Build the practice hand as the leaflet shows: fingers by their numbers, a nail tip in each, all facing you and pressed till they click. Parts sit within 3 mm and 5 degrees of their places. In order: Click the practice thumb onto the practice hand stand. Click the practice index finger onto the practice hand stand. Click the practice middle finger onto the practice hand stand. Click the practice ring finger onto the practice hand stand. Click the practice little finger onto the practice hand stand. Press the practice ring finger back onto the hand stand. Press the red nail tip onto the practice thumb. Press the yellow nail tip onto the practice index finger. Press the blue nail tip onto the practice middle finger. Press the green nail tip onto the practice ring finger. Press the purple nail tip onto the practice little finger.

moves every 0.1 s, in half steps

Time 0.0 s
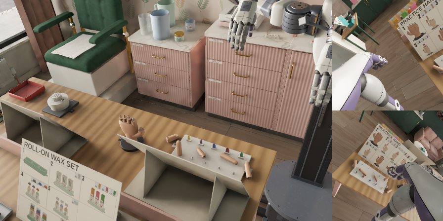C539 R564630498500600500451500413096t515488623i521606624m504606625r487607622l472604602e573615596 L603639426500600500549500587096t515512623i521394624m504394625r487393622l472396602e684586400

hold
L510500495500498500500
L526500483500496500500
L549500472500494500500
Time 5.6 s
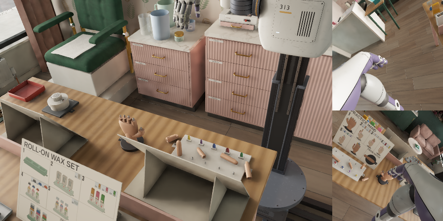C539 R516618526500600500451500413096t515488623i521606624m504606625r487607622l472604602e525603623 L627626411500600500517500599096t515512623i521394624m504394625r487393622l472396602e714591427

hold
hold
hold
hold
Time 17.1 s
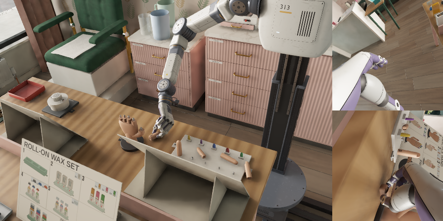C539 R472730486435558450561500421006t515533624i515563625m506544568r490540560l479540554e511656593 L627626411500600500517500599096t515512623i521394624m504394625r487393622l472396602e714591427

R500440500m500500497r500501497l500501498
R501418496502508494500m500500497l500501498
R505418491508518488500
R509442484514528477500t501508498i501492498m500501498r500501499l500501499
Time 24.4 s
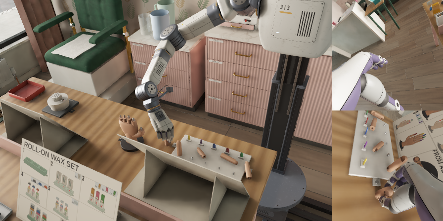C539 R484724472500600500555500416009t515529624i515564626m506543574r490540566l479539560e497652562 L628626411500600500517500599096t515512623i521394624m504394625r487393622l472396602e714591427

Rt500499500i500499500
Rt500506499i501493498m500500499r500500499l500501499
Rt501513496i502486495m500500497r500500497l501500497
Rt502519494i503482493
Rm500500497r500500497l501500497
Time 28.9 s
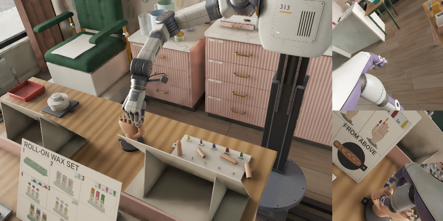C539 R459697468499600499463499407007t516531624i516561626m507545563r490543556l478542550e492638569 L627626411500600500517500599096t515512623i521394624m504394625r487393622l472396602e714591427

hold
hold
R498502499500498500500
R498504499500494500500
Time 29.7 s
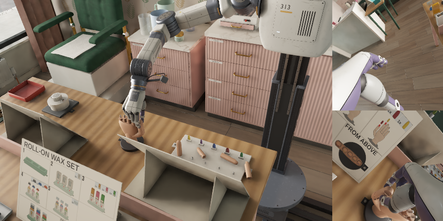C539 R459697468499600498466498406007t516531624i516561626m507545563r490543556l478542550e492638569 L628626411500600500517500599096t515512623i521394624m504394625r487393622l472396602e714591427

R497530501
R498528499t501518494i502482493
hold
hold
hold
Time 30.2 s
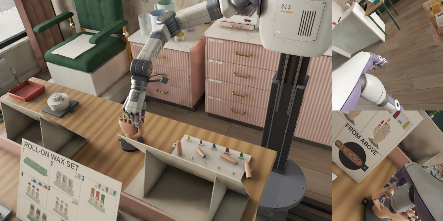C539 R459698468499600498466498406008t515530624i516560625m507545563r490543556l478542550e492639568 L628626411500600500517500599096t515512623i521394624m504394625r487393622l472396602e714591427

R497516501
R497506501
R497500501
R497494501t501514497i502487496
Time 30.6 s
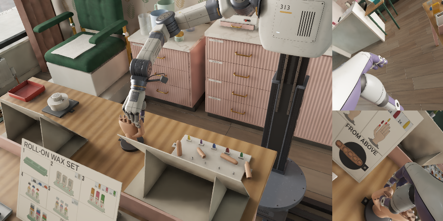C539 R459698468499600499466499406008t516530624i516560625m507545563r490543556l478542550e492638569 L628627410500600500517500599096t515512623i521394624m504394625r487393622l472396602e714591427

Rt500505499i501496499
Rt500499500i500501500
Rt500497500i500503500
Rt500495500i500504500
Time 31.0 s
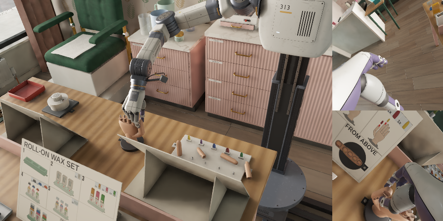C539 R459697468499600499466499406012t516528624i516563625m507545563r490543556l478542550e492638569 L628626411500600500517500599096t515512623i521394624m504394625r487393622l472396602e714591427

Rt499491500i499510500m500498503r500498504l500498504
Rt499494500i499508500m500499503l500499503
Rt500497500m500498508r500498507l501498506
Rm499499507r500500504l501499502
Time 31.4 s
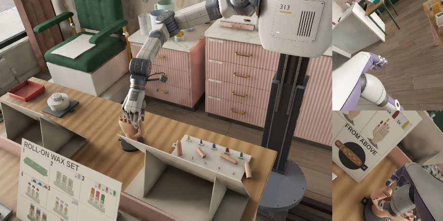C539 R459697468499600499466499406021t515521624i515572625m507543569r490541561l478540555e492638569 L627626411500600500517500599096t515512623i521394624m504394625r487393622l472396602e714591427

Rm499500506r500500503l501498503
R503496499500498500500m500500502r500500502l501499503
R514478496501494503500m500500502r500500502
R530462491501486504500t500505500i500495500m500501502r500499503l500501503
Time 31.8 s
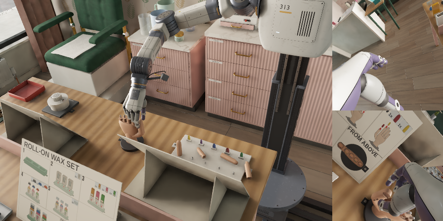C539 R461694468498600500469499405021t515522624i515572625m506543573r490541564l479538558e492637569 L627626411500600500517500599096t515512623i521394624m504394625r487393622l472396602e714591427

R563476480501468511500i501495499l500501501
R595502472503452516500i500496500
R610518466503444518500t500504499i501495499
R610522466501442517500t500510498i501489498m500500497r500500498l500500498
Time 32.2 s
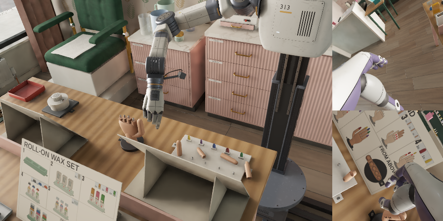C539 R480694462486599498504499400013t515527624i516566625m506544574r490540566l479539559e492638568 L628626411500600500517500599096t515512623i521394624m504394625r487393622l472396602e714591427

R609524468499444516500t500502500i500498500m500500501r500501500l500499500
R609524468496444518500t500507499i500495499m500500499r500501498l500500499
R613524469495442517500t500494501i499506501m500500502r500500501l500500501
R608522470493444517500
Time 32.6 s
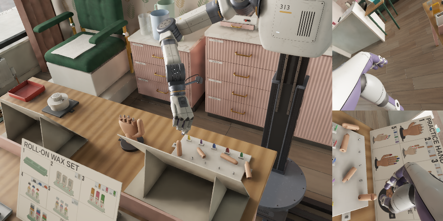C539 R503699455476596487545499411008t515531624i516563624m506544573r490540565l478539559e494644563 L627626411500600500517500599096t515512623i521394624m504394625r487393622l472396602e714591427

R609522468491444516500i499505501e507524464
R609524468489442513500
R606526471488444513500
R606526471486444512500
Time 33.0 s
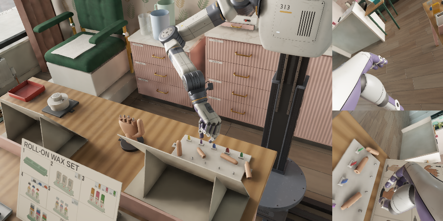C539 R526704447475592469578500437014t515526624i515567625m506544574r490540566l478539559e496650555 L627626411500600500517500599096t515512623i521394624m504394625r487393622l472396602e714591427

R606526471484444510500
R605526468485442508500
R603528468483442507500
R599532467484446505500
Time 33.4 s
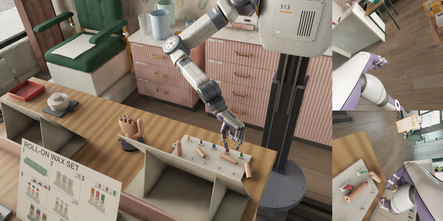C539 R549710440487585450597500475014t515526624i515567625m506544574r490540566l478539559e500657544 L627626411500600500517500599096t515512623i521394624m504394625r487393622l472396602e714591427

R585540464484454503500
R566548464487462502500
R537552470494478500500
R512550475498492499500
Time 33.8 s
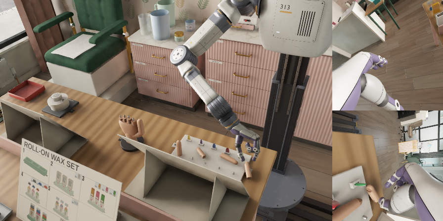C539 R561719433498582442600500497014t515526624i515567625m506544574r490540566l478539559e507664533 L628626411500600500517500599096t515512623i521394624m504394625r487393622l472396602e714591427

R500530485
hold
hold
R499500502
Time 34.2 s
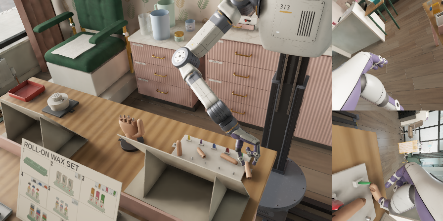C539 R562722431498581442600500497014t515526624i515567625m506544574r490540566l478539559e509666531 L627626411500600500517500599096t515512623i521394624m504394625r487393622l472396602e714591427

R498504499
R498516493
R499526489
R498530487
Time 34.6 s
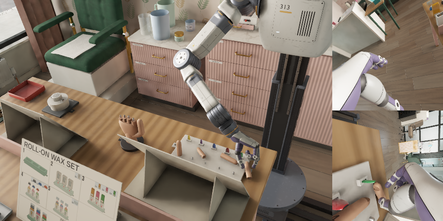C539 R561725430498581442600500497014t515526624i515567625m506544574r490540566l478539559e511667530 L627626411500600500517500599096t515512623i521394624m504394625r487393622l472396602e714591427

R499526485
R501514490
hold
hold
Rt500505500i500496500
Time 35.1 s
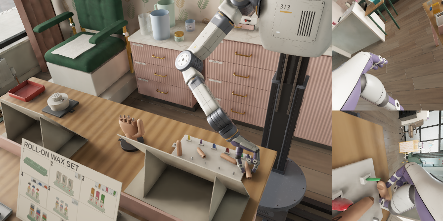C539 R561729428498581442600500497014t515526624i515567625m506544574r490540566l478539559e513668528 L628626411500600500517500599096t515512623i521394624m504394625r487393622l472396602e714591427

hold
Ri500496500
Rt501504500i501496500
Rt501504500i501496500
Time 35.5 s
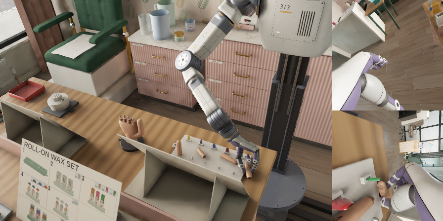C539 R561729428498581442600500497008t514530624i515563625m506544574r490540566l478539559e513668528 L627626411500600500517500599096t515512623i521394624m504394625r487393622l472396602e714591427

Rt501501500i501495500
Rt501503499i500496499
Rt502510497i501490497m500500498r500500498l501500498
R498502499t502514496i502489496m500500497r500500497
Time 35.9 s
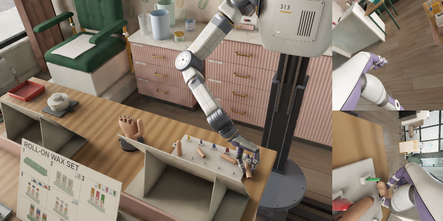C539 R561729428498581442600500497006t514531624i516560625m506544574r490540565l479539559e513668528 L628626411500600500517500599096t515512623i521394624m504394625r487393622l472396602e714591427

Rt501508498i501494498m500500497l501501497
Rt501509498i501493498m500500497r500500497
Rm500500497r500500497l501500498
Rt502508498m500500497l500500498
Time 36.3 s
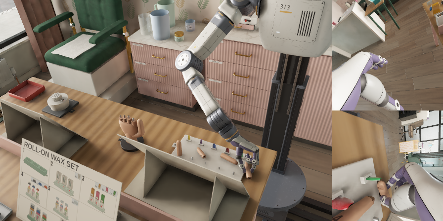C539 R561729428498581442600500497005t514532624i516561625m506544570r490540562l479540556e513668529 L628626411500600500517500599096t515512623i521394624m504394625r487393622l472396602e714591427

R500496500i501492497m500500497r500500497l500500498
R500472500t502509498i501491497m500500497l500500498
R496446501500502500500t501508498m500500497r500501497l500501498
R471432512511514499500i501492498m500500497l500501498
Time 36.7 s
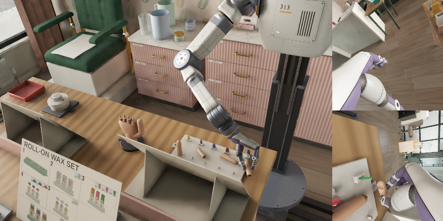C539 R561725428498581442600500497006t515532624i516560625m507544567r490540559l479540554e511666529 L627626411500600500517500599096t515512623i521394624m504394625r487393622l472396602e714591427

R445434527522530497500m500500497
R424444534529542495500t501509497i502491497r499501499l500501499
R414456538532546491500t501508498m500501498l500501499e458454533
R408460538533548488500i501492498r499501499
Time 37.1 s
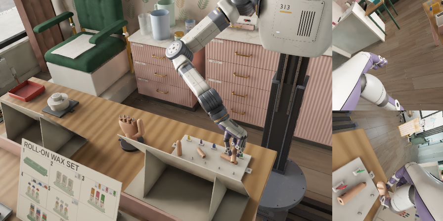C539 R546711436488591461595500470006t515532624i516560625m507544563r490541557l478541552e502657535 L627626411500600500517500599096t515512623i521394624m504394625r487393622l472396602e714591427

R404460538534550486500r500501499
R408462540531550483500r500502499
R406464539529548480500
R402464542529550476500
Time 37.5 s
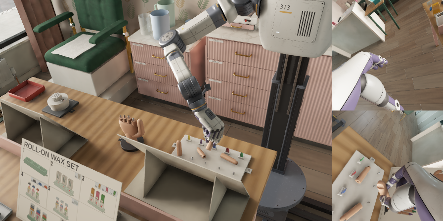C539 R525703445491599488578500437006t515532624i515561626m507545563r490543556l478542551e495649544 L628626411500600500517500599096t515512623i521394624m504394625r487393622l472396602e714591427

R402464542525550474500
R400466544523550474500
R400468544520548471500e485466539
R400466544517548468500
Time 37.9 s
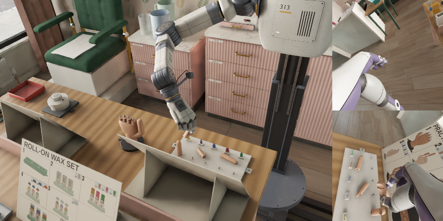C539 R505696455510599505550500413006t515532624i515561626m507545563r490543556l478542551e492642553 L627626411500600500517500599096t515512623i521394624m504394625r487393622l472396602e714591427

R397466545515550467500
R401470546513548466500
R399470547508550467500
R401470548505550466500
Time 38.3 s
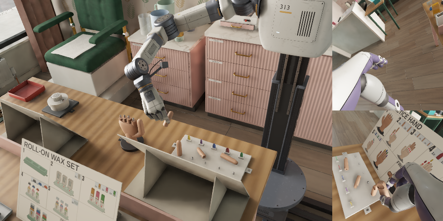C539 R484689465537593505514500401006t515532624i515561626m507545563r490543556l478542551e491637561 L627626411500600500517500599096t515512623i521394624m504394625r487393622l472396602e714591427

R401470548501548465500
R401470548498548466500e499484523
R401470546496548465500e500486519
R406474537493546468500e499496508
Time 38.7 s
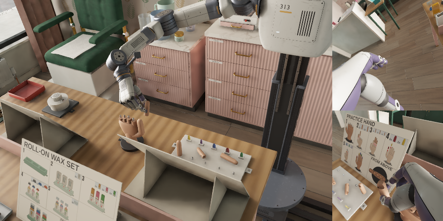C539 R463681474559580487478500402006t515532624i515561626m507545563r490543556l478542551e491634566 L627626411500600500517500599096t515512623i521394624m504394625r487393622l472396602e714591427

R414482525492540472500e501506492
R437496494495524484500t500509498i502490497e498512461
R462508469497508495500t500511497i502488496
R486510470t500512496i502487495
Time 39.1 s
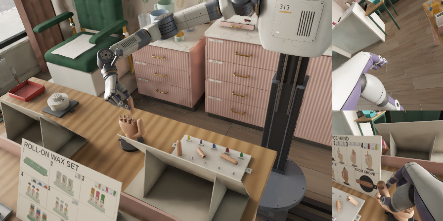C539 R450680474565570471460500409006t514532624i516560626m507545563r490543556l478542551e490637559 L627626411500600500517500599096t515512623i521394624m504394625r487393622l472396602e714591427

Rt501508498i501491497
hold
R501500503i501492498
R499502502500502500500
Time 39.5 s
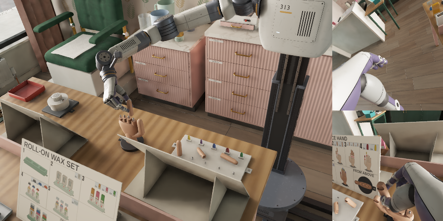C539 R449680472565571472460500408006t514532624i516560625m507545563r490543556l478542551e490637557 L628626411500600500517500599096t515512623i521394624m504394625r487393622l472396602e714591427

R502506501503506499500
R504508501503510497500
R506510502503514497500
R507508504503514497500
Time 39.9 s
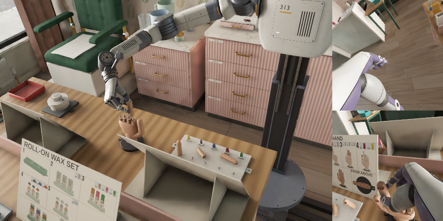C539 R450681472564570470455502411006t514532624i515560626m507545563r490543556l478542551e491637561 L627627410500600500517500599096t515512623i521394624m504394625r487393622l472396602e714591427

R505510504503510497500
R501510503
R501512498
R501512498
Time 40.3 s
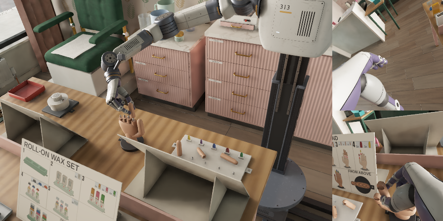C539 R450684473564570467450505414006t514532624i515560626m507545563r490543556l478542551e491637563 L627626411500600500517500599096t515512623i521394624m504394625r487393622l472396602e714591427

R500512500
R499510502
R500512500
R500512500
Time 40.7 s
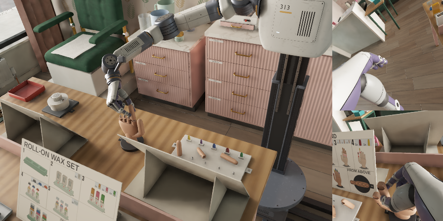C539 R450686473564570467450505414006t514532624i515560626m507545563r490543556l478542551e491638563 L628626411500600500517500599096t515512623i521394624m504394625r487393622l472396602e714591427

R500512500
R500510500
R500510500
R500510500
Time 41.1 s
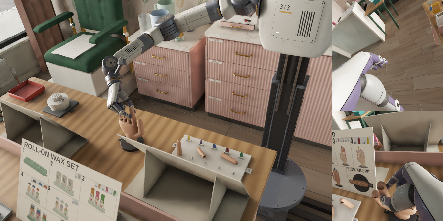C539 R450688473564570467450504414006t514532624i515560626m507545563r490543556l478542551e492639562 L628626411500600500517500599096t515512623i521394624m504394625r487393622l472396602e714591427

R500498500t502509498i502491497
R500498500t501510497i501490496
hold
Rt502510497i501490497
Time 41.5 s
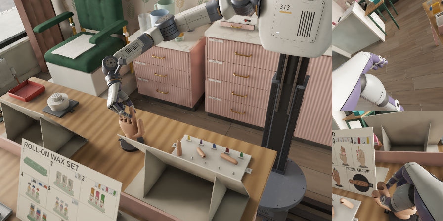C539 R450688473564570467450505414006t514532624i516560625m507545563r490543556l478542551e492639562 L627626411500600500517500599096t515512623i521394624m504394625r487393622l472396602e714591427

hold
hold
R500506500t501508498i501492498
R500510500
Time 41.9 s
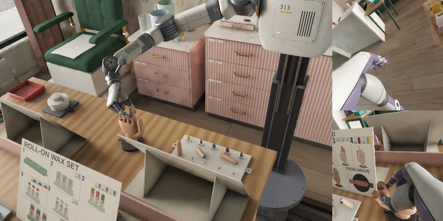C539 R450688473564570467450504414006t514532624i516560625m507545563r490543556l478542551e492639562 L628626411500600500517500599096t515512623i521394624m504394625r487393622l472396602e714591427

Rt501509498i501491497
Rt501511497i502489496
R500508500t501513496i502487495
Rt501515495i502486495
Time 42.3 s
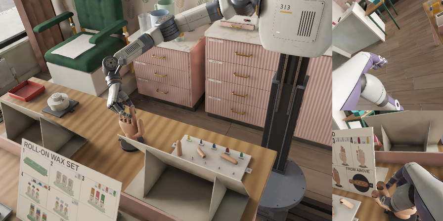C539 R450688473564570466450504414006t515532624i516560625m507545563r490543556l478542551e492640562 L628626411500600500517500599096t515512623i521394624m504394625r487393622l472396602e714591427

Rt501517495i502485495
Rt501519494i503483494
hold
R500508500502494501500t501518494
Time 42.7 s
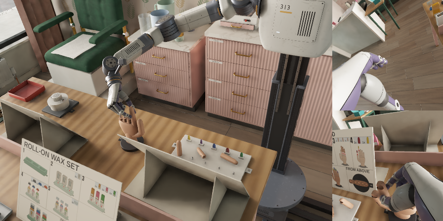C539 R450688473564569466450504414005t515532624i516560625m507545563r490543556l478542551e492640562 L628626411500600500517500599096t515512623i521394624m504394625r487393622l472396602e714591427

R501510498502490501500
R501514498
R502520501
R502524501
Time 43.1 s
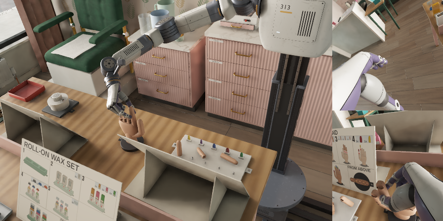C539 R450689473565570469453504412005t516532624i516560625m507545563r490543556l478542551e492640559 L628626411500600500517500599096t515512623i521394624m504394625r487393622l472396602e714591427

R502526501
R503526499
hold
hold
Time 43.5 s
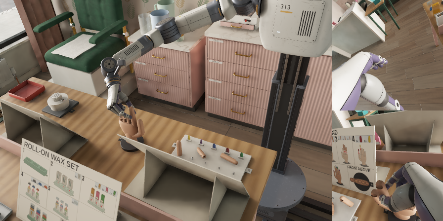C539 R450689473565570468453503412005t517532624i516559625m507545563r490543556l478542551e492641558 L628626411500600500517500599096t515512623i521394624m504394625r487393622l472396602e714591427

R503514499
R503506499
R503500499
R502494501t501514496i502487496
